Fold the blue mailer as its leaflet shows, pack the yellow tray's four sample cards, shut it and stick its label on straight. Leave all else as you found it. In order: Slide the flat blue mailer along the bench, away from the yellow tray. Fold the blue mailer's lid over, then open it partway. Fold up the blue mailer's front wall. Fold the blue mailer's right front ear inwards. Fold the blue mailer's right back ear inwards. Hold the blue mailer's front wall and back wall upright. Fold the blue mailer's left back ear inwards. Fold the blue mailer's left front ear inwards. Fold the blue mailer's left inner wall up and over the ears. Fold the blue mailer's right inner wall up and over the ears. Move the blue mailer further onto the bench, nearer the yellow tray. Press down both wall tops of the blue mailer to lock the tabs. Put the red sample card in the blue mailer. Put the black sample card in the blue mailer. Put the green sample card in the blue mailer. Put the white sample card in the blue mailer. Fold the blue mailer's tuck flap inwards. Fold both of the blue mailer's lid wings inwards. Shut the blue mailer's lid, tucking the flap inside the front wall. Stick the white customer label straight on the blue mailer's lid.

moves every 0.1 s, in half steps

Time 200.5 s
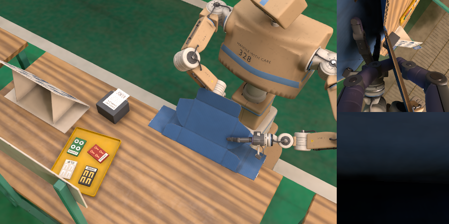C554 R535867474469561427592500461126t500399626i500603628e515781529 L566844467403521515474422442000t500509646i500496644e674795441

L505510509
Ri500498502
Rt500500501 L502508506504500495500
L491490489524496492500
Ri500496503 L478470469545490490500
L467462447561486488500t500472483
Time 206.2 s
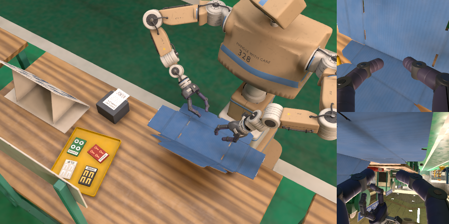C554 R539852512558547433576500565028t500468646i500512646e478779593 L555838467447582521577557471026t500522646i500479646e643767438

Rt500512500
Rt500512500
Rt500508499i500498499
Rt500511496i500483493
Rt500499500i500501500 Lt500499500
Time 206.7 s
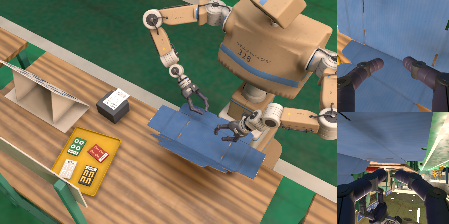C554 R539852512558547433576500565007t500485645i500508645e478779593 L555838467447582521577557471026t500522646i500479646e643767438

R521504524498500497500t500503499i500497499e503518520 L481516517t500495500i500504500
R552516561494502495500t500510497i500490495e512550559 L446542539
R565530574492502493500t500501500i500501500e521568567 L429558549500498500500t500495500i500504500
R559544563494502495500t500505498i500494497e526570550 L434562546t500495500i500504500
R550568542496504498500t500497502i500510504e531576524 L450562533498498501500i500504500
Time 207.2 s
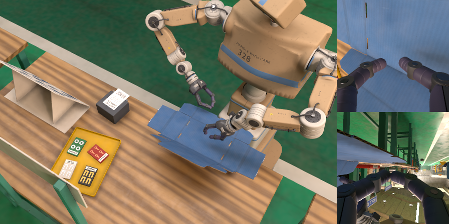C554 R550859525559541430576500564000t500489644i500504643e482792605 L541850476447582521577557471015t500516646i500484646e628775444

R540590522499508498500t500498502 L466558521t500499500i500501500
R528588504 L481550512t500492497i500511496
R516568485500504500500 L492540506t500499500i500500501
R504546466 L500526503t500494498i500508497
R496530455 L503520500t500503501i500497502
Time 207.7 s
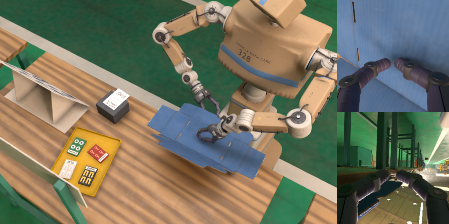C554 R556879524556540427579500561009t500487646i500513647e489809600 L536862479447582520577557471002t500508644i500490645e622784449

R493502458 L503512500t500505502
R494466472 L503508500t500509504
R493434485 Lt500511505
R494410489e469446509 Lt500513506
R492402483 Lt500515506
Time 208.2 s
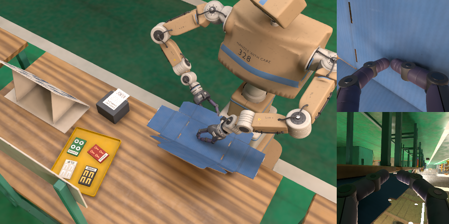C554 R554869517556540427580500561009t500487646i500513647e486803598 L535863479446582520577557471000t500505642i500488647e622785449

R489402476 Lt500517507
R481418462 Lt500520508
R469432443 Lt500523509
R459454428 Lt500524509
R457482422t500498501 Lt500524507
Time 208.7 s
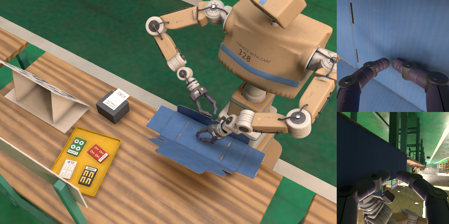C554 R547851505556540427580499561008t500488646i500513647e481792595 L535863479446582520577558471003t500507644i500488647e622785449

R457508422e499496440 Lt500525507
R461528429t500498501 Lt500525507
R473526452 Lt500526507
R489512479t500494502 Lt500527507
Rt500487505 Lt500528507
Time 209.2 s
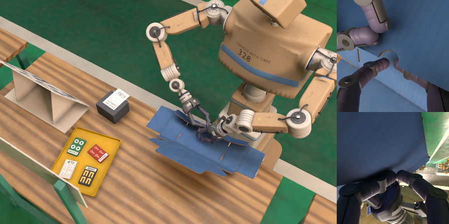C554 R539854491557540428579500561000t500497642i500513647e482793584 L535862479445581520576558471005t500509644i500488647e622784449

R498506494t500484506
Rt500482507 Lt500528506
Rt500479508
Rt500477508
Rt500475508 Lt500528506
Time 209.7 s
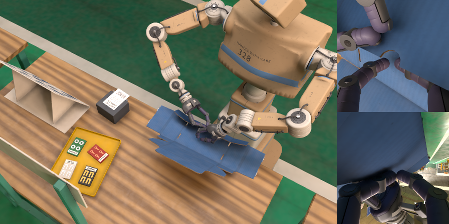C554 R539854491556540428579500561000t500496642i500513647e482793584 L535862479445581520576558471006t500510644i500488647e622785449

R511494514t500473508
R529474548t500472508
R543474578t500476506 Lt500528507
R550490598t500489502
R544504600502500499500t500498500e503500563
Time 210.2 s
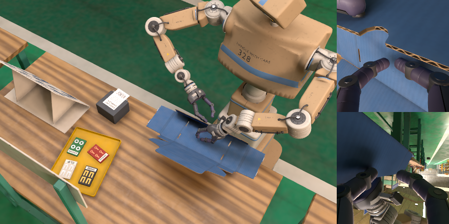C554 R546851505555541427579500561028t500468650i500513647e481792596 L535862479445581520576558472006t500510644i500488647e622784449

R533512588504500495500t500506499
R505502572523510477500t500515497
R470482556552524453500t500516497
R446474544567534436500t500511497 Lt500528507
R440484534566538432500t500505498
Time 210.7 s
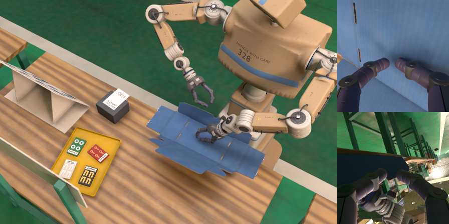C554 R543850524557546432582459541012t500485647i500513647e481785612 L535862479445581520576558472006t500511644i500488647e622784449

R438496528563544431500t500502499
R440508521561548435500
R441518515561554438500
R441530512563560441500
R459524506545546460500
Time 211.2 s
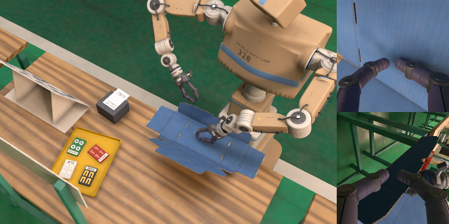C554 R526854529554551433543415470010t500486646i500513647e483781620 L535862479445581520576558472007t500511645i500488647e622784449

R484510502521522481500
hold
R503498500
hold
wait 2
R504496499e497496492
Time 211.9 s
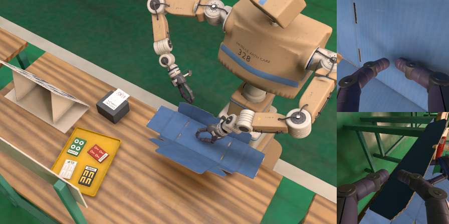C554 R524855530552553433532415458010t500486646i500513647e483781620 L535862479445581520576558472007t500511645i500488647e622784449

hold
hold
R499498498
R475504487500498500500
R450510471500496500500
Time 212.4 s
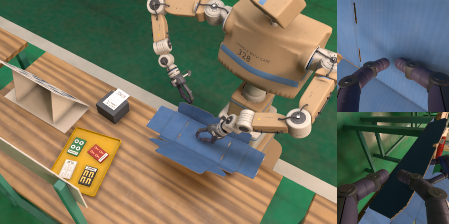C554 R522856528552553433532415458010t500486646i500513647e482780618 L535862479445581520576558472007t500511645i500488647e622784449

R444506457500496500500 Lt500527506
R454498447501496502500
R465494438502498503500
R478494431502498503500
R498494431502498503500
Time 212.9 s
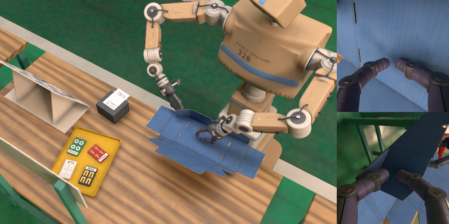C554 R510857514554554436534416459009t500487646i500512646e479783604 L535862479445581520576558472006t500511644i500488647e622784449

R516492432502494503500
R539488445504490505500e495496438
R556484462505486506500i500503501e497488447
R567486482506480508500i500504501e499488453
R572492498509474508500i500504502e501486452
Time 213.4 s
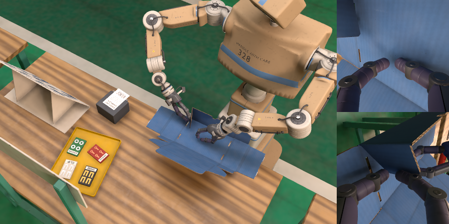C554 R520854501559558444543419460008t500487646i500511646e478782589 L535862479445581520576558472006t500511644i500488647e623784449

R571498516510466513500
R564504527511462514500
R541502521507472510500
Ri500499499
R505498504
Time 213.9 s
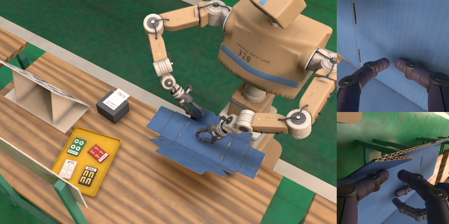C554 R533855506565567463558426467011t500487646i500514647e479778580 L535862479445581520576558472006t500511644i500488647e622784449

hold
hold
R499498498500502500500
R481494489496516495500
R457492477491532489500
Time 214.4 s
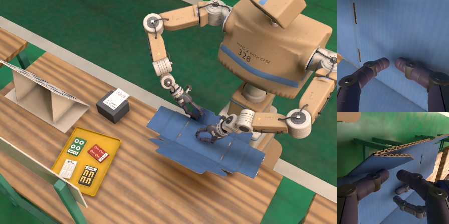C554 R531855505564565460555424465010t500487646i500513647e478779582 L535862479445581520576558472006t500511644i500488647e622784449

R437494480490536487500
R421498490491534489500
R414500500491524492500
R412500510494514495500
R410482511496508498500
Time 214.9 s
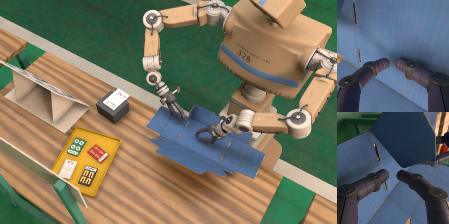C554 R510855502557556440538417459010t500487646i500513647e478782593 L535862479445581520576558471006t500511644i500488647e622784449

R408466505500506500500
R411478483500512500500e499488483
R414496460500524500500e501504469
R420510438500532500500 Lt500528507
R426516423498536501500
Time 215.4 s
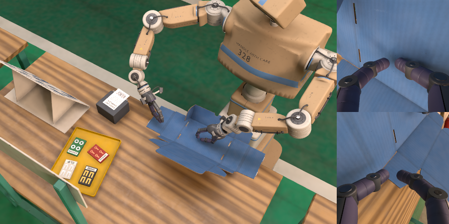C554 R484852495547555431530417454010t500487646i500513647e478782588 L535862479445581520576558472006t500511644i500488647e623784449

R440520410498528501500
R465522406498516501500
R509522417498508501500
R547522436
R560510479502498503500
